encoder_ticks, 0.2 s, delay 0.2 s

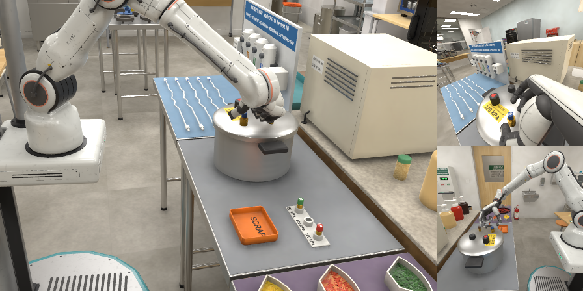R joints 23 32 94 34 89 -95, 619 12 220, -31 61 -73, 86 51 7, 36, tips 22 27 163, 22 106 165, 9 62 105, -14 57 94, -30 55 85. Torso joints 521. Base. Camera 333 -1186 735, 15 87 -46, 99 -15 5
2311,2407,3112,2435,3064,971,36,22,27,163,22,106,165,9,62,105,-14,57,94,-30,55,85,521,0,0,2048

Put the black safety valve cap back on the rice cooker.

2270,2310,3128,2380,2981,955,36,22,27,163,22,105,165,9,62,105,-14,57,94,-30,55,85,521,0,0,2048
